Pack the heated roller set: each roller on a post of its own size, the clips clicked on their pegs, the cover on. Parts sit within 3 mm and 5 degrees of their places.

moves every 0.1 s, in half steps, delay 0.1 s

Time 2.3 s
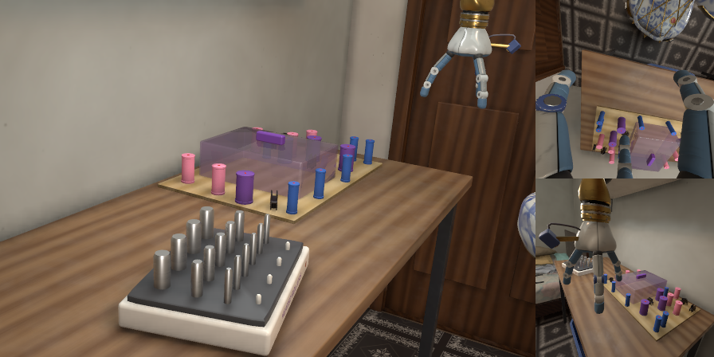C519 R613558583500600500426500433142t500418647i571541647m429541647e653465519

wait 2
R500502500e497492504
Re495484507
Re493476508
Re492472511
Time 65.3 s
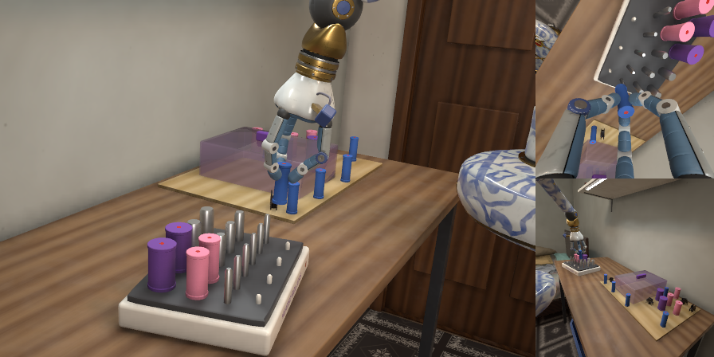C519 R509571463478598501407479529016t500484646i513507646m484509646e591465475

R459494395
R460498396
R460500396
R464504403i488494494
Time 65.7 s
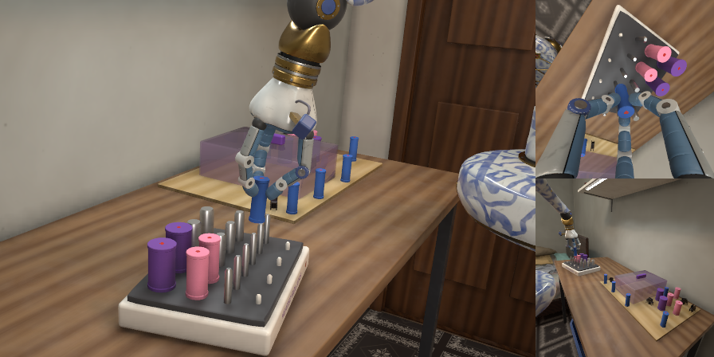C519 R500570441479598501407479529016t500484646i513507646m484509646e585476464

R468508415
R474512437498500501500
R484512459
R491506480
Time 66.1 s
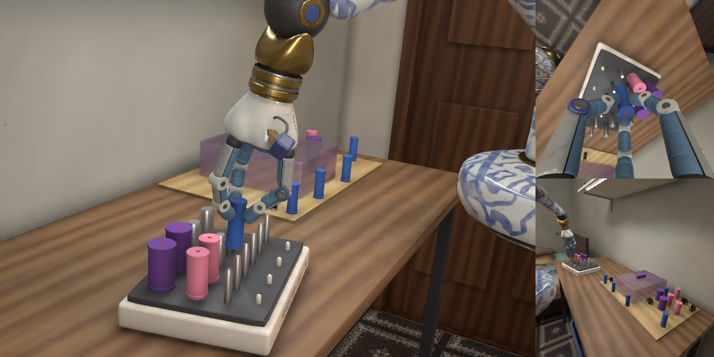C519 R493572424479598501407479530016t500484646i513507646m484509646e579491457

Rt499508496i490496495m511494494
Rt499506497i492497497m510495496
Rt499506497
Rt499506497m510495495
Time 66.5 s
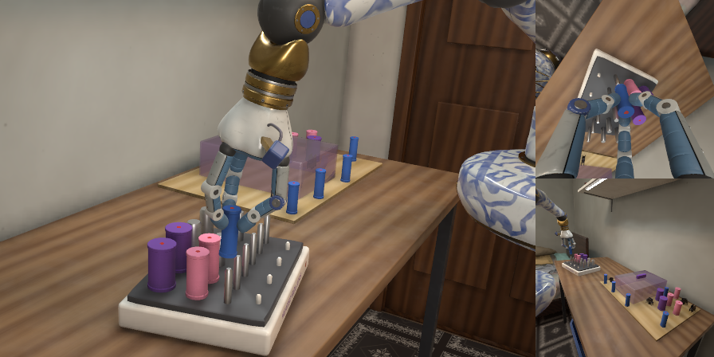C519 R492573421478598501407479530017t500484646i513508646m484509646e577494456

Rt499506497i492496496
R500500500
hold
R500502500
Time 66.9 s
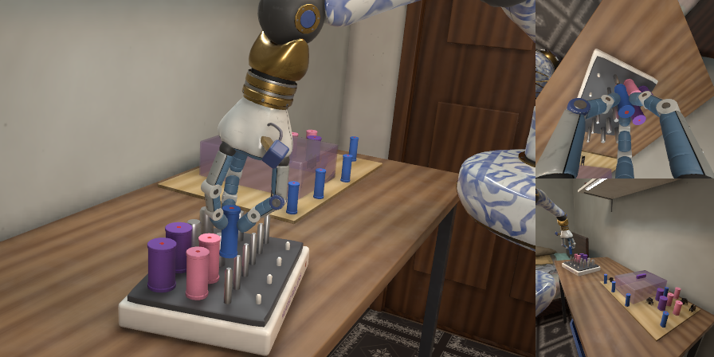C519 R492573421478598501407479530017t500484646i514508647m484509646e577494456

R502510499503500498500
R503520496508500498500
R502526495
R502528499
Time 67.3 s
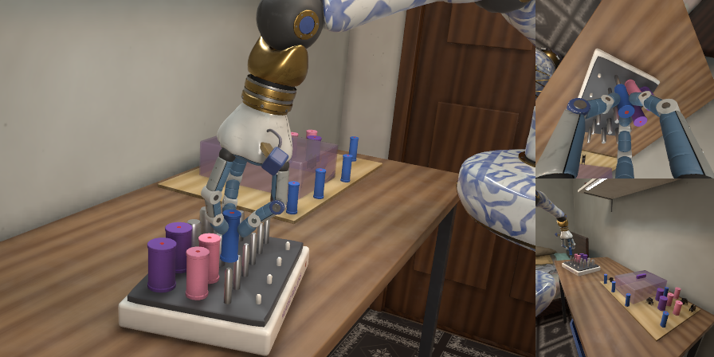C519 R492575421479598503407479529017t500484646i514508647m484509646e577496455

R501532502
R500538500
R499544498
R500544500
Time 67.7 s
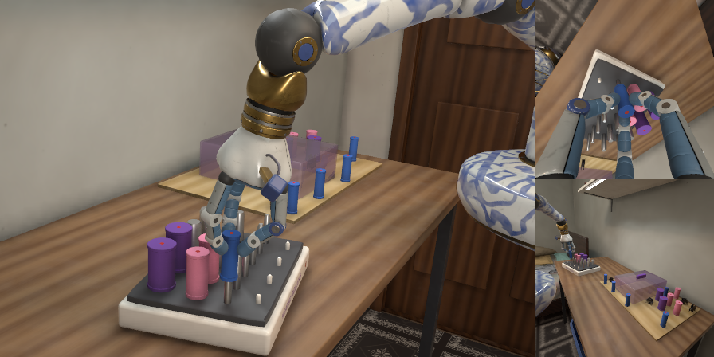C519 R493581421479598504407479529017t500484646i514508647m484509646e576500454

R500536500
R500524500
R500512500
R500504500
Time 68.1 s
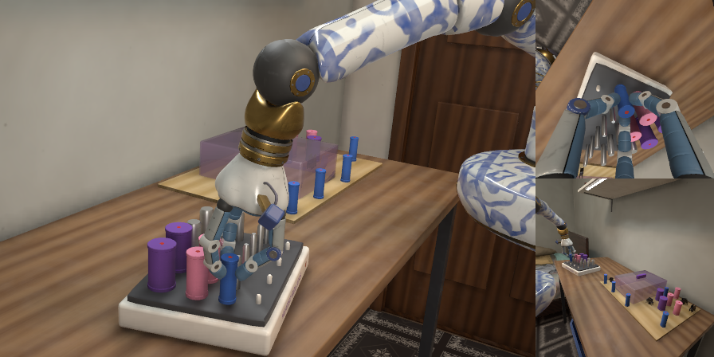C519 R492589421479598504407479529017t500484646i514508647m484509646e575503453

hold
Rt499508497i490495495m512493494
Rt499506498i491496496m509495496
Rt500502499i497499499m503498499
R500500500t500499500i501500500m499500500
Rt500498500i501501500m499501500
R500498500t500498500i502501500m499501500
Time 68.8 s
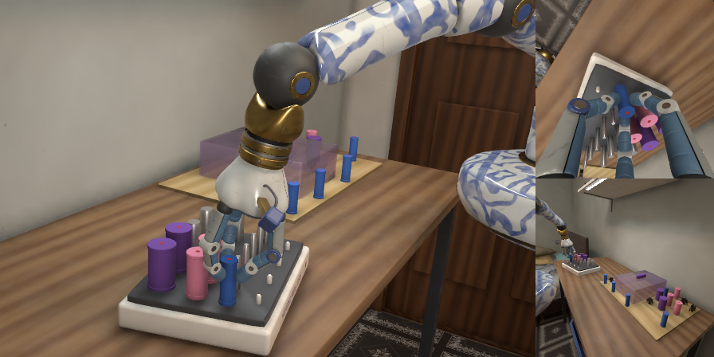C519 R492590421479598504407479529019t500483646i514508647m483510646e575503453

R501496502t500497500i502501500m498501500
R501492502t500494500i506504500m495503500
R500484500t500490500i510505500m492505500
R500474500m494503500
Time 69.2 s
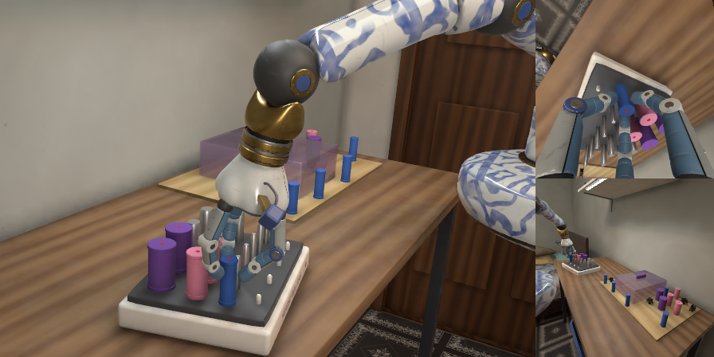C519 R493589421479598504407479529027t500479646i518510647m480512646e575503453

R500456504502496499500e509482500
R502442512502494499500t500497500
R507438533501492497500t500499501
R510442559499492498500
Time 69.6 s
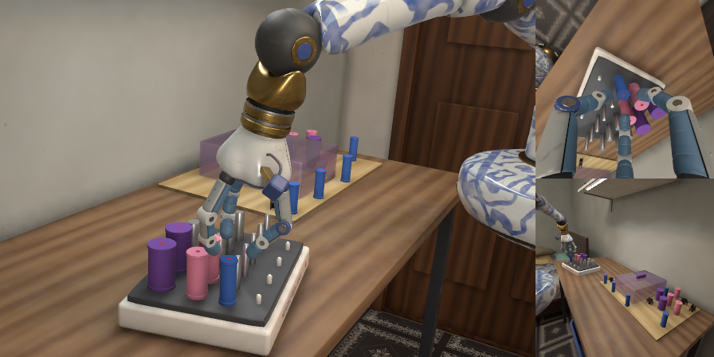C519 R493579422480598504406479526041t500471646i525514647m475514646e577498454

R513454584500492500500
R516468601502492499500
R518482609501494497500
R519492611501494497500
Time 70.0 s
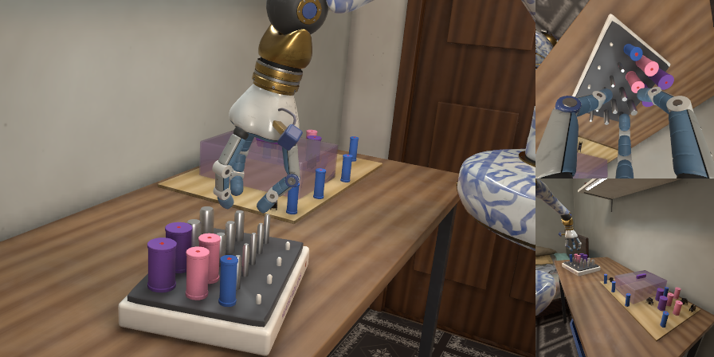C519 R496571440479598503404479520041t500471647i525514647m475514646e581482462

R520496613501492497500
R518498614503492498500
R517500612503492498500
R519500611501492497500
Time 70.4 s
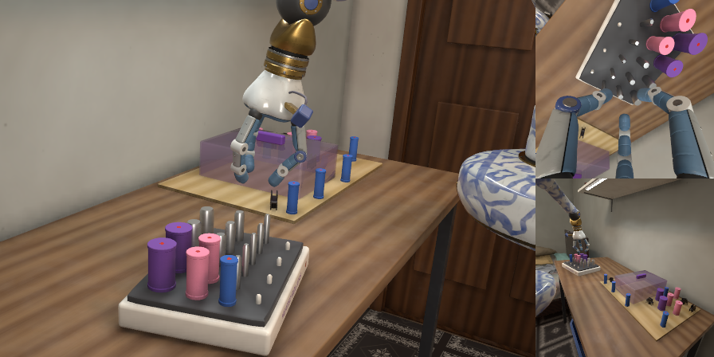C519 R500570463480598502403480515041t500471647i525514647m475514646e584471473

R517498612501494497500
R518498614501494497500
R519500611502492499500
R519500611502492499500
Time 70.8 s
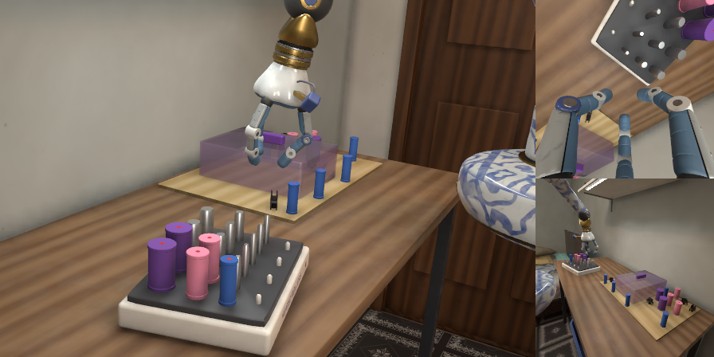C519 R503570483481598501402481510041t500471647i525514647m475514646e585465486

R519500611501492497500
R519500611501492497500
R518502614502494499500e501496547
R519510611502494499500e499500547
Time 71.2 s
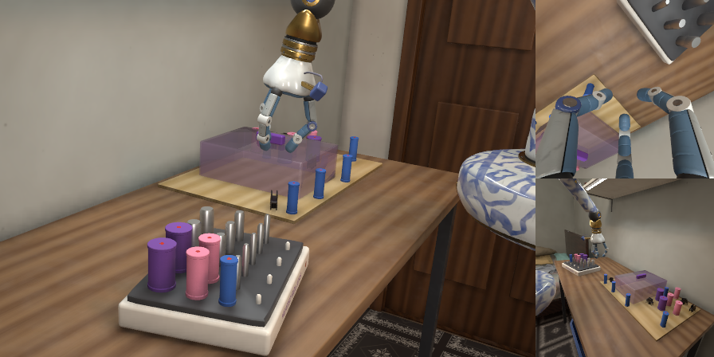C519 R507570507482598500402482504041t500471647i525514647m475514646e586462498

R517524608500492500500e490508552
R516540601500492500500
R512566574502492499500
R508588546502492499500
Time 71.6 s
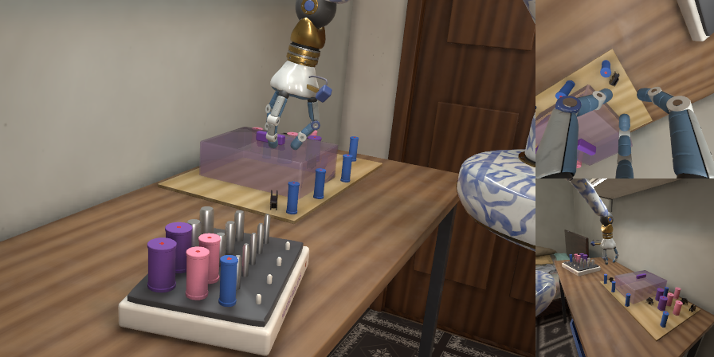C519 R512576531482598499402482498041t500471647i525514647m475514646e584463508

R503596521502492499500
R500590509500494500500
R500570500500494500500
R501548497
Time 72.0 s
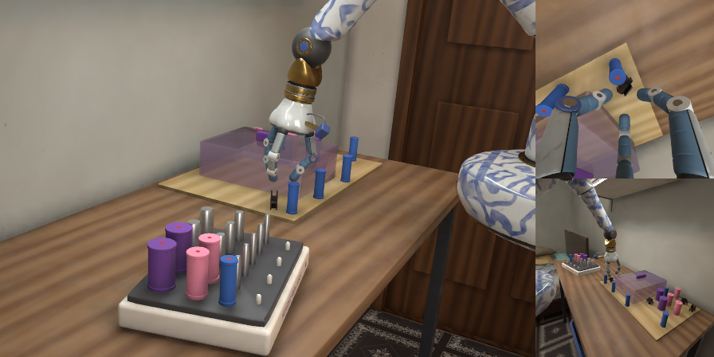C519 R512595535483599498402483493041t500471647i525514647m475514646e576472515

R502522499
hold
R500500500500498500500
hold
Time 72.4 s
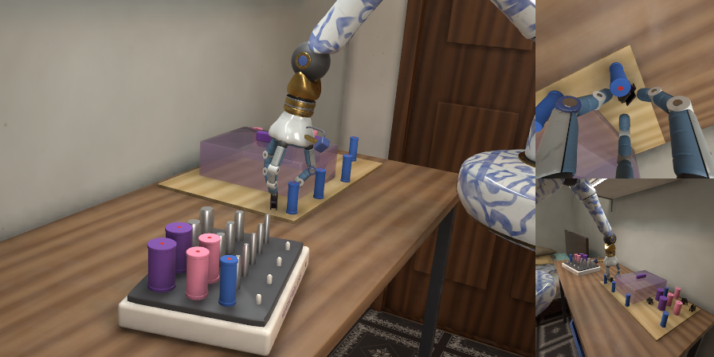C519 R512600535483598498402483492041t500471647i525514647m475514646e573476517

hold
hold
R500474500t500495500i504503500m496503501
R503452498t500489500i509506500m491506501
R520442482t500484500i513508500m486508500
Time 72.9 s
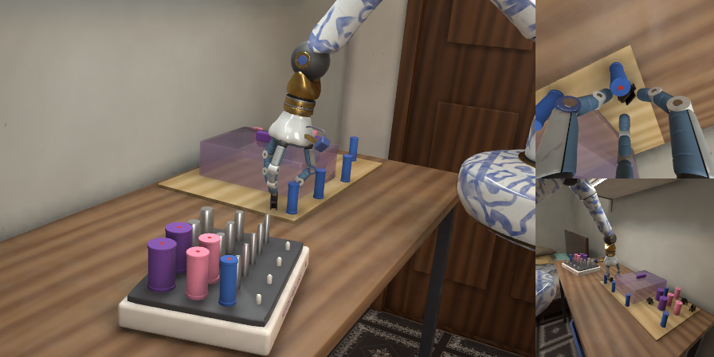C519 R512598535483599498402483491043t500471647i526514647m474514646e574475517

R534444467t500482500i516509500m484509500
R541446459t500485500i513508500m486508500
R539450460m491505500
R525468475
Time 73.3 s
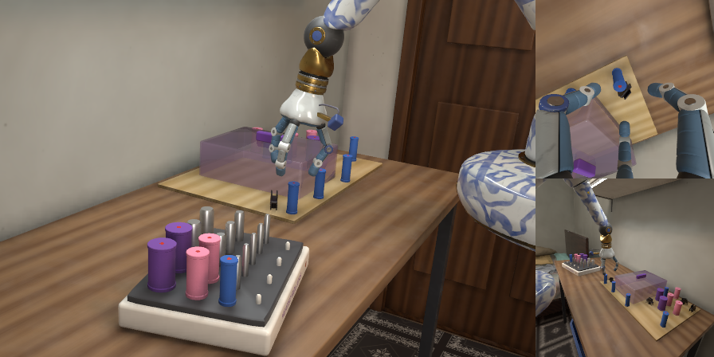C519 R518586529482598498402482490080t500451647i541524647m459524647e583465512

R511488491
hold
Ri501500500
hold
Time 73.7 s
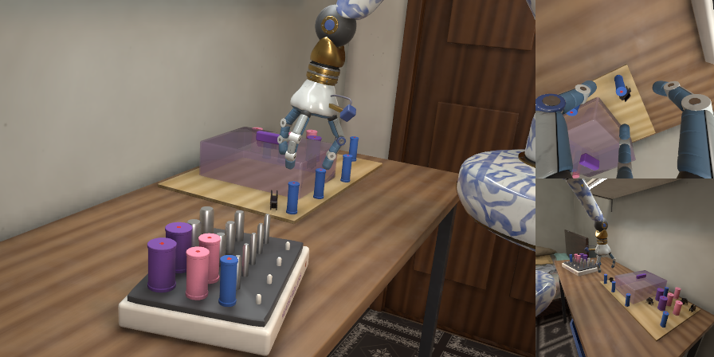C519 R521582526483598498402483491089t500447647i545526647m454526647e587462510

hold
R491488508t500505500i495497500m504498500
R484482516500502500500t500511500i490495500m509495500
R474510526500506500500t500511500i490494500m510494500
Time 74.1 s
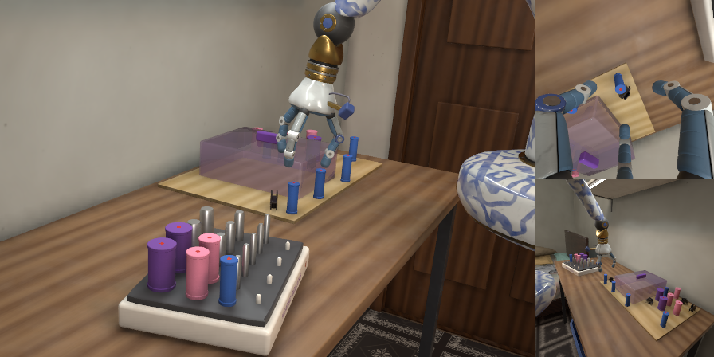C519 R520581527483599498402483491086t500449647i544525647m456525647e587462510

R466548533500508500500t500512500i490494500m510494500
R467574530500510500500t500513500i489494500m511494500
R476580523501510502500t500513500i489494500m511494500
R487566514501508502500t500504499i495497499m505497499
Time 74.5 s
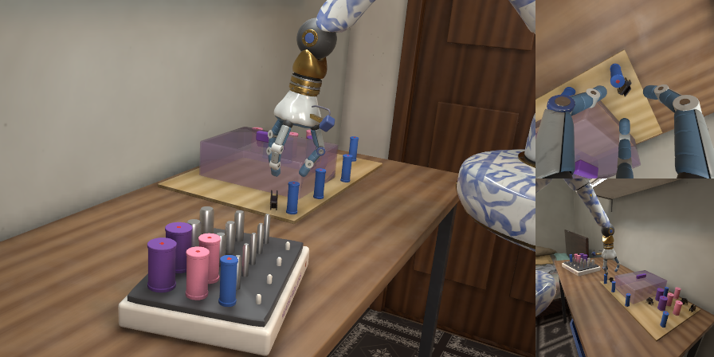C519 R514591533484599499401484497056t500465647i531518647m468518647e579469513

R493548508501506502500t500508498i490494497m510494497
R497524502t500502499i499499499m501499499
Rt500506499i495497499m506497499
Rt500499501i502501501m499501501
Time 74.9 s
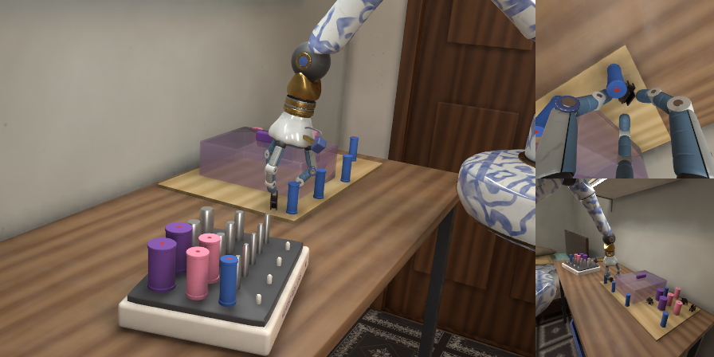C519 R512600534483599500401483500040t500472646i524514645m476514645e573475515

Rt500502500i497498500m503499500
R500500500t500498501i502501501m498501501
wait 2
R500512500t500505500i497498500m503498500
R500522500i496498500
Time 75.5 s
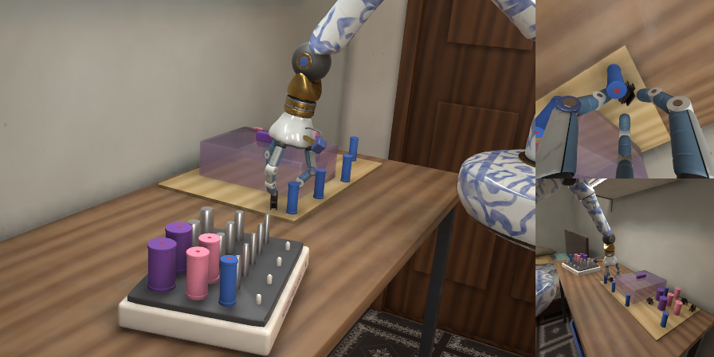C519 R512600534483598500402483500041t500472647i525514646m475514646e573475515

R500524500t500505500m504498500
R500516500t500505500i496498500m504498500
Rt500505500i496498500m504498500
R501502502t500505500i496498500m504498500
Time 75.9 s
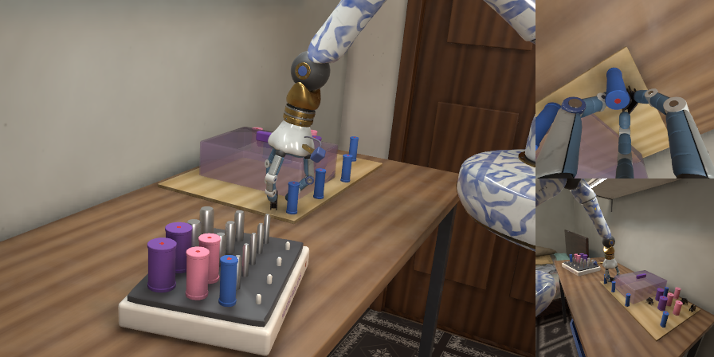C519 R512604534483598500402483500030t500479647i520512646m480512646e571478516

Rt500505500i496498500m504498500
Rt500505500i496497500m499500500
Rt500505500i495497500m499500500
Rt500505500i499500500
